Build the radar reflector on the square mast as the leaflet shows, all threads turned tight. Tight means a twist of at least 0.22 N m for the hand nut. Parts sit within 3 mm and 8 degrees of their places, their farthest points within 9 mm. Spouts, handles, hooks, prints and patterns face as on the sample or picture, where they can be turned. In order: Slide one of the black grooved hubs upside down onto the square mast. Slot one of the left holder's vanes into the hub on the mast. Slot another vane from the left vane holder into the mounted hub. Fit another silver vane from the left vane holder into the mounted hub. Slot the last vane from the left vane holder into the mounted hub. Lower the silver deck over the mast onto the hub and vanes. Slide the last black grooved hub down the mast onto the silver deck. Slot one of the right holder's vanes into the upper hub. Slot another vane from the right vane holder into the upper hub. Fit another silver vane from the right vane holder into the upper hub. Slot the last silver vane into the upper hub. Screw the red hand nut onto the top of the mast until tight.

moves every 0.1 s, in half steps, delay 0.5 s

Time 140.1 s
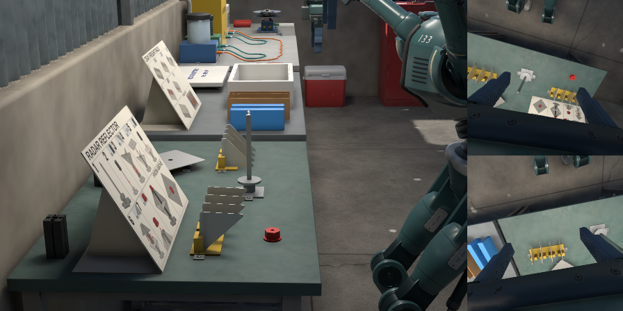C517 R561577768499600501496501400110e600536830 L559551683500600500496500400110e608515629

hold
B503502500
B510506499
B520513498
B531519497
B540525496
B547529495
B552532495
B556535495
B558536494
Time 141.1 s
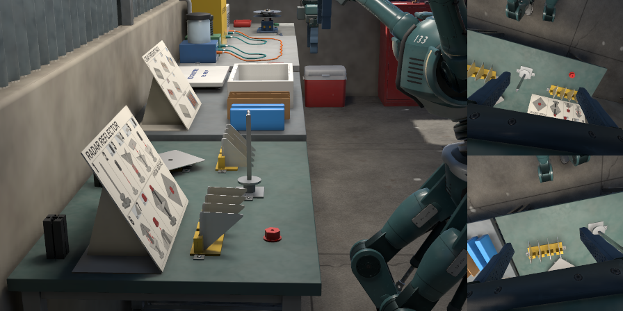C517 R554577764499600501496501400110e593536826 L552551680500600500495500400110e600515625

B559536494
B556534494
B551532495
B544528496
B537523496
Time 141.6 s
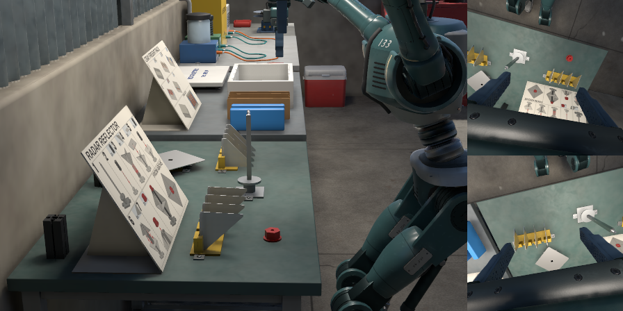C517 R527577750499600501494501400110e567536811 L523551666500600500493500400110e570515610

B529517497
B519511498
B508505499
hold
hold
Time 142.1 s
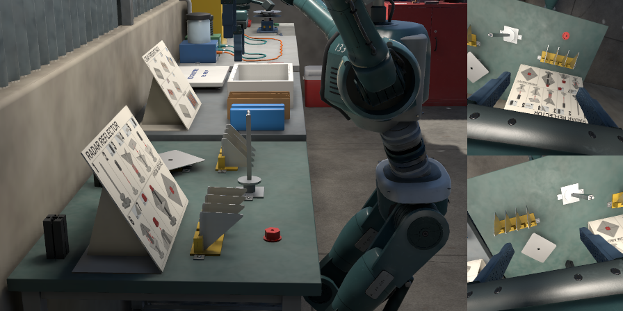C517 R501578737500600501492501400110e543536798 L496551653500600500492500400110e542515597

hold
hold
hold
hold
R487508499500502503465 L499510493500508503460e493514484
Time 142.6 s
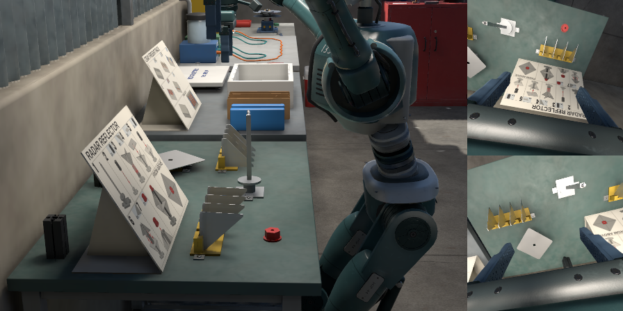C517 R496577736499600501492501400110e538536796 L491551651500600500491500400110e537515595

R473520496500504506500 L496522484501518507460e487528467
R453534493501506510500 L492540472503532511460
R435546491503510514500 L489554463504544516464
R418558489501512518500 L486568455508556520500
R408566487504514521500e462514473 L483578449511564523500
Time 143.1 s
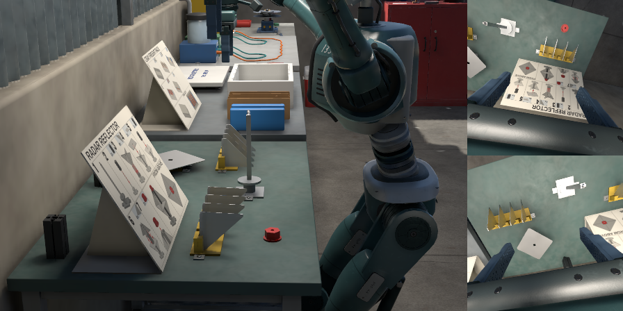C517 R495578735499600501491501400106e538537796 L491551651499600500489500401105e536516594

R405568487504514521500e459514467 L484578448513562521500
R402570487506514523500e456518465 L486572452513558518500
R404570489504514524500e455524463 L490558462513550513500
R405570490506516523500e455526458 L493548470510540510500
R405568490504516521500e456528453 L494532480507526507500
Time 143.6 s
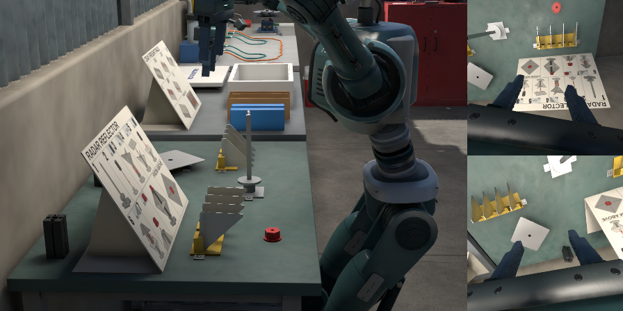C517 R478591733486599503482501402075e530540791 L487566641486599509450501414060e537531576

R405568490506514523500 L496518487504516504500
R405568490507514521500 L499508496
R405568490507514521500
R405570490508514523500 L500500500
R408570490510514521500
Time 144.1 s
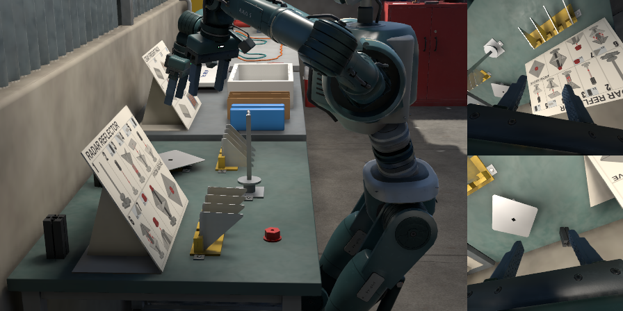C517 R453608730469594511469501405075e519546780 L485580631481595526420500441060e542549562

R414566490508514520500
R419564490507512518500
R435556494507510516500
R451544496506508511500
R466530497503504508500
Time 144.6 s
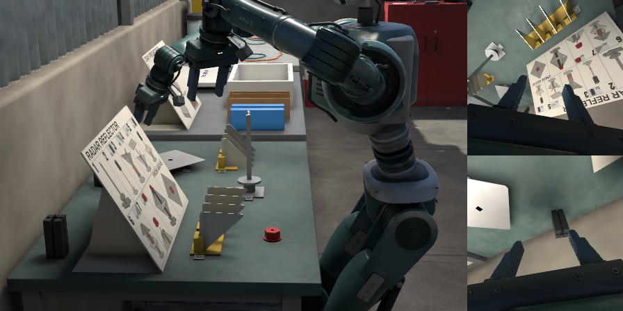C517 R429626728455586523457501410075e507558764 L484581631481594527418500443060e543550562

R482520499501502504500
R493510499
hold
hold
R496508504501500504500
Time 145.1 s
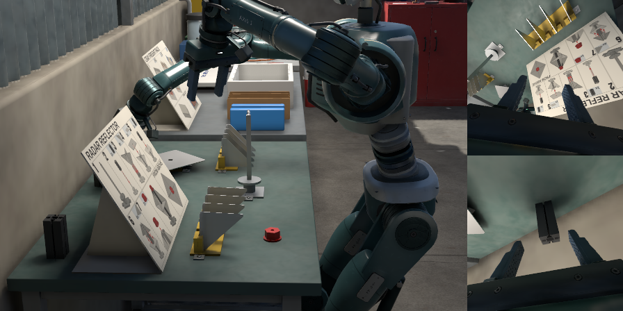C517 R414639726448579531450501414075e503573748 L484581631481594527418500443060e543550562

R492516506504500507500
R484528507508500511500
R477534508510500516500
R476542513508500517500e501550482
R475542514508500517500
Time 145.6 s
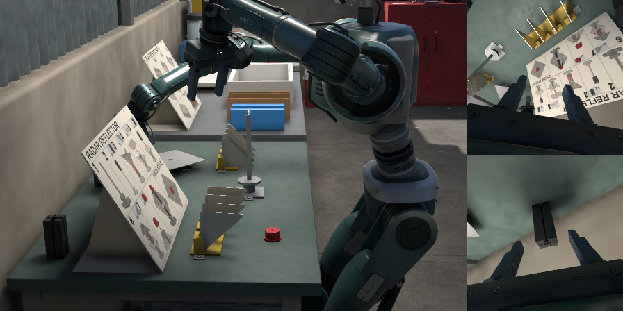C517 R412641726446578532449500414075e503575746 L484581631481594527418500443060e543550562

R475538514508500514500
R475530511506498511500
R480522508
R489514506503500503500
R494506503501500501500
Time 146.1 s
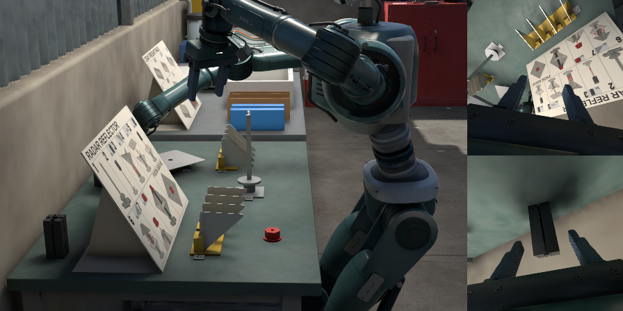C517 R407650729437568537449500414075e503585741 L484581631481594527418500443060e543550562

hold
hold
R501500501500500500460
R501500501500500500460
R500500500500500500460
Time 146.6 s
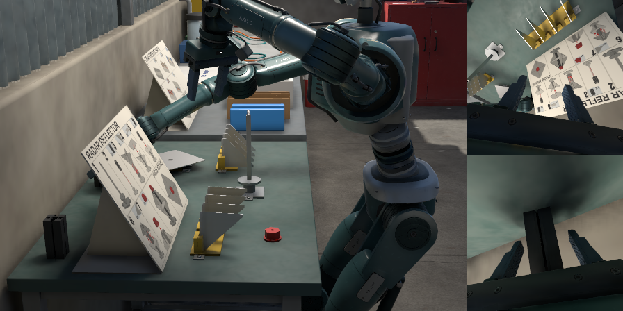C517 R403656731433563539450501414075e505594734 L484581631481594527418500443060e543550562

R499500501500500500460
R500500500500500500460
R500500500500500500460
R500500500500500500461
hold
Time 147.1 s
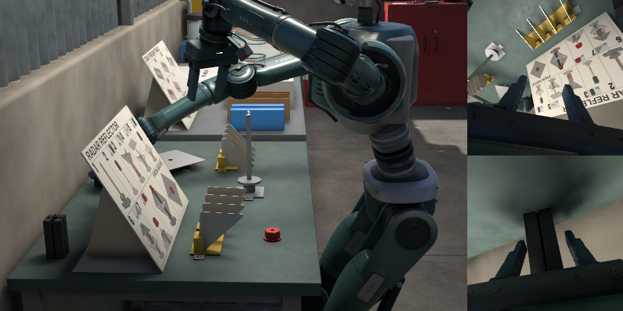C517 R403655731433563539450501413055e505593735 L484581631481594527418500443060e543550562

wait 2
R500486500
R500472500e494476523
R504458504494506500500e490464533
R511456506487512499500e491462537
R520466511477524497500e493464535
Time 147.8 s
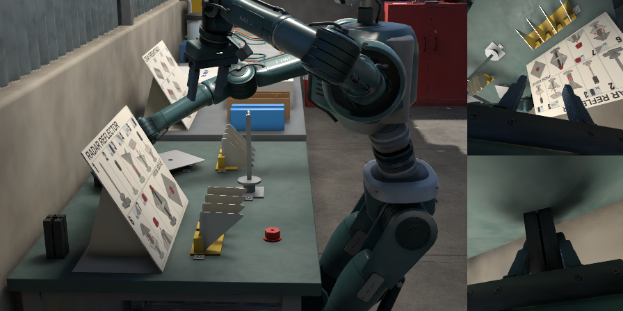C517 R403656731433563539450501413039e505593735 L484581631481594527418500443060e543550562

R528480517466536497500e496472538
R538488518458548497500
R547486516455554497500 L500498500
R557486509453558496500
R562484503452562494500
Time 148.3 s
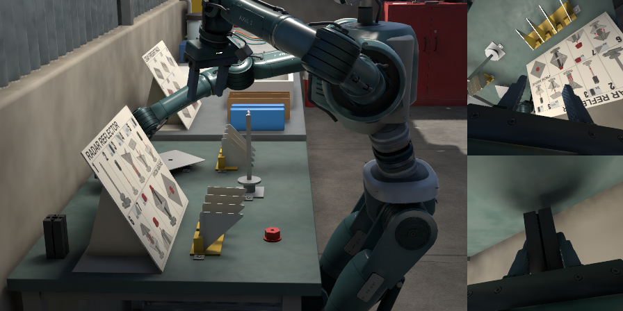C517 R404647732436566539445496417039e503585743 L484581631481594527418500443060e543550562

R568478494452566491500
R574476489455568489500
R581472479458570483500
R588468472460570480500
R591464466465570479500
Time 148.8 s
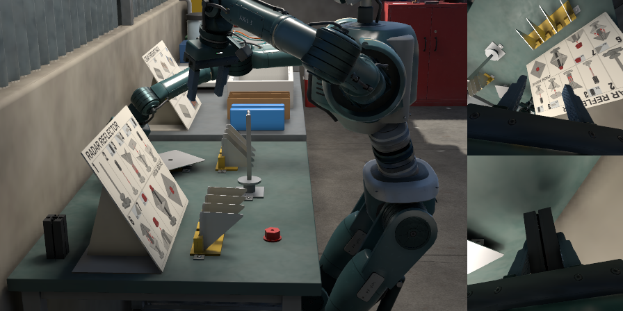C517 R416644736455582535415471456039e504579755 L484581631481594527418500443060e543550562

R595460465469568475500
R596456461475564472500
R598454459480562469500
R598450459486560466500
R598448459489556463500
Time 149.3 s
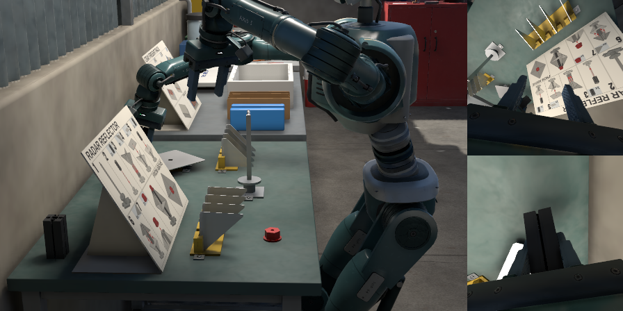C517 R437637731482597519406478525039e506574766 L484582631481594527418500443060e543550562

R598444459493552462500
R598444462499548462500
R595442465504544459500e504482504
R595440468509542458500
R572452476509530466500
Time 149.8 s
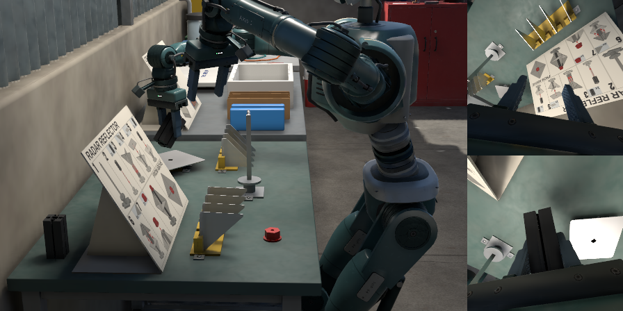C517 R461625721513599501433508574039e508571773 L484581631481594527418500443060e543550562

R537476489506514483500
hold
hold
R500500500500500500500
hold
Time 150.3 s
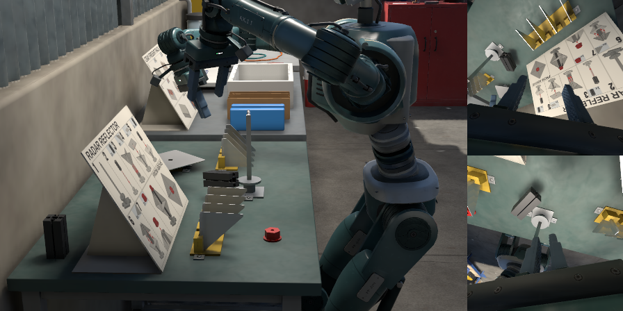C517 R486610712543590492473522594006e510567774 L484582631481594527418500443060e543550562

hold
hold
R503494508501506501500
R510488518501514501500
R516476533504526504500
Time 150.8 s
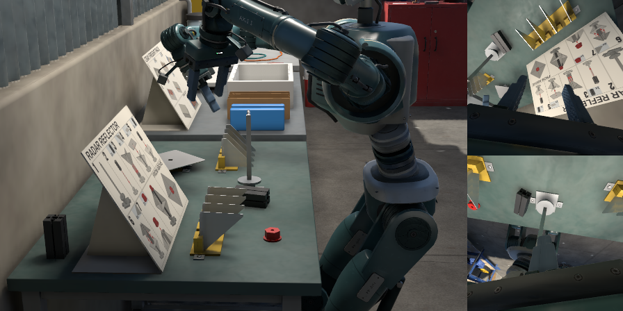C517 R488608711547588492477521595000e509567774 L484581631481594527418500443060e543550562

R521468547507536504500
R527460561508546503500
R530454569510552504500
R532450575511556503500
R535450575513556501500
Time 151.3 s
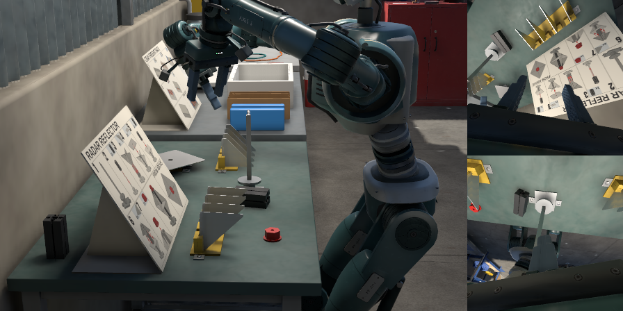C517 R490606715544589488486519597000e512566780 L484582631481594527418500443060e543550562

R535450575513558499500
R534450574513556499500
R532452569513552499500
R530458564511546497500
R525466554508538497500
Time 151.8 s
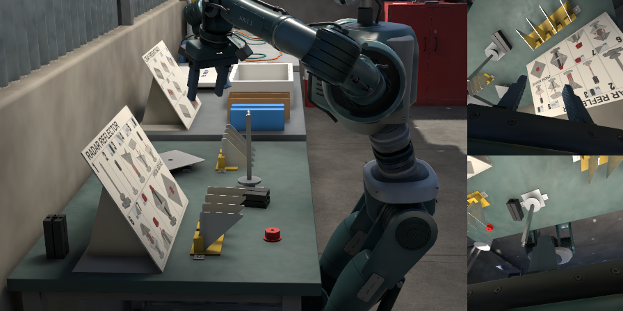C517 R498594733533592479531511594000e529560799 L484581631481594527418500443060e543550562

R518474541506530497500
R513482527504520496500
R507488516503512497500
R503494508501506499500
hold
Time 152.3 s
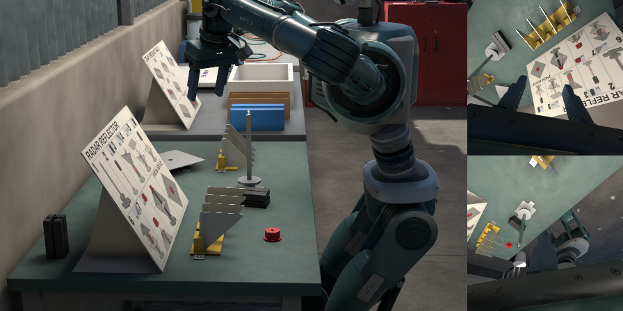C517 R506583750523594475569503572000e546558811 L484581631481594527418500443060e543550562

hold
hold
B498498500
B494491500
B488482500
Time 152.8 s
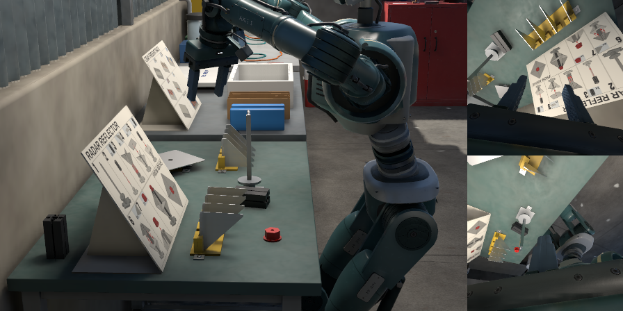C517 R508580754521594474577500564000e549558812 L484581631481594527418500443060e543550562

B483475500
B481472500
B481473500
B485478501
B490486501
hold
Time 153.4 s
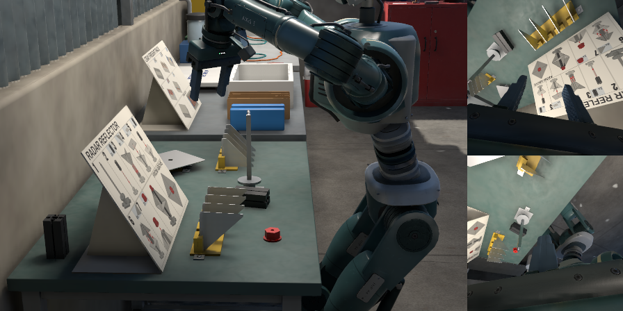C517 R511580758522594474577500564000e554558818 L488582635481594527418500443060e547550567

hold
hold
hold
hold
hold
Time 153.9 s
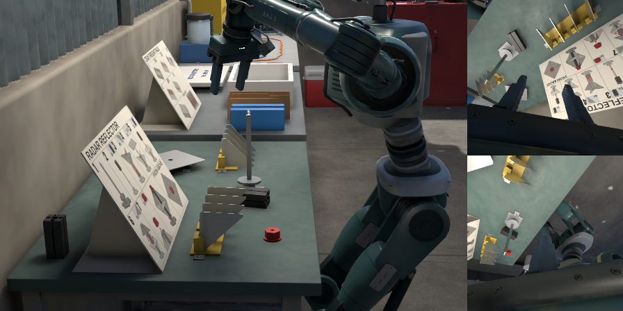C517 R520580769521594474577500564000e561558827 L497581646481594527418500443060e555550576

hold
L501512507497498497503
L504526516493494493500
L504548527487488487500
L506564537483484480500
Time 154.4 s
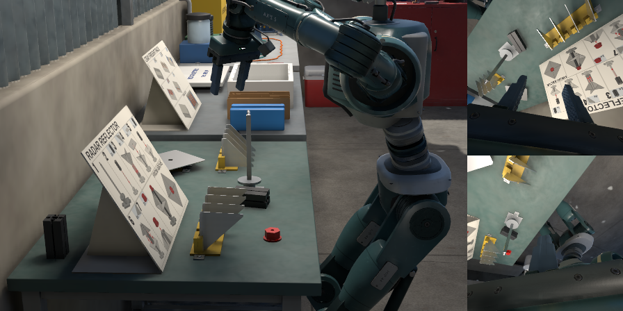C517 R520580769522594474577500564000e561558827 L497581645481594527418500443060e555550576

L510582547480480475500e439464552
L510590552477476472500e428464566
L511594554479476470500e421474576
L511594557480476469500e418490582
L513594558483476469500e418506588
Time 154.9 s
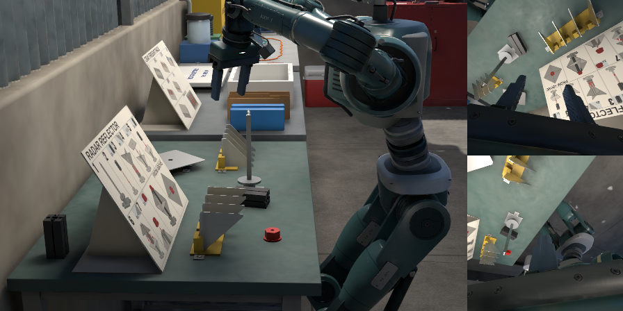C517 R520580769522594474577500564000e561558827 L497588649486597520422502438063e549547581

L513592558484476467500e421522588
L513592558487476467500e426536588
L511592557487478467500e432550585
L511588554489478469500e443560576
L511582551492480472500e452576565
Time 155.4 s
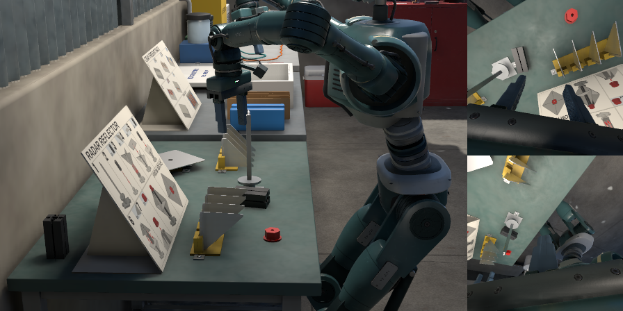C517 R520580769522594474577500564000e561558827 L500612663511599501438507422063e528542601

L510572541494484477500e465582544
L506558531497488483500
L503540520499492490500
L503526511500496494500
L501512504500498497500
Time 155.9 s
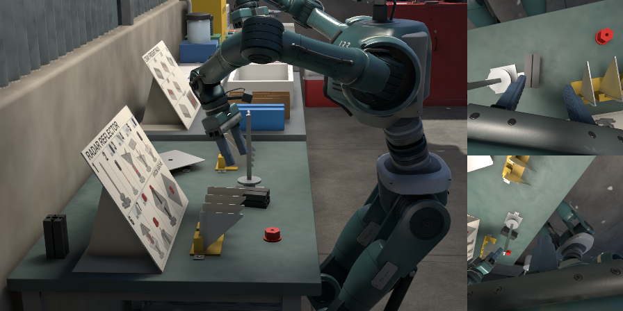C517 R520580769522594474577500564000e561558827 L503636678540591494459513410063e511556622

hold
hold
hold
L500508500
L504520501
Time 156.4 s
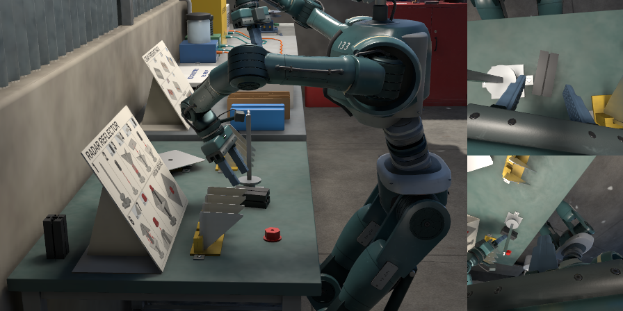C517 R520580769522594474577500564000e561558827 L504647684551586496468515407063e508567627

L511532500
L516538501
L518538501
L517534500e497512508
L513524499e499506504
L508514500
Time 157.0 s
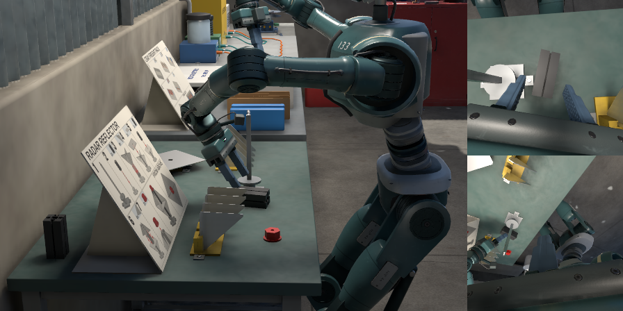C517 R520580769522594474577500564000e561558827 L505650684552586496468515407063e507569628

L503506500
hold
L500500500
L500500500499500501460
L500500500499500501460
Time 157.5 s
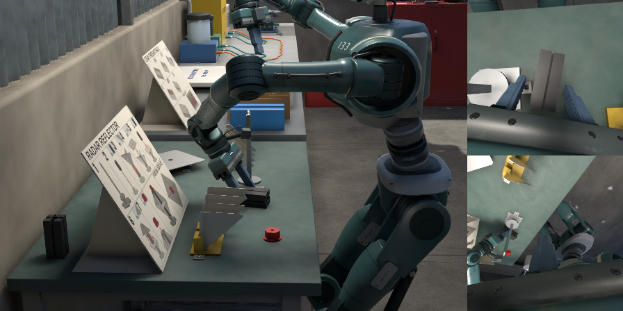C517 R520580769522594474577500564000e561557827 L509658684552585496468515407063e507572629

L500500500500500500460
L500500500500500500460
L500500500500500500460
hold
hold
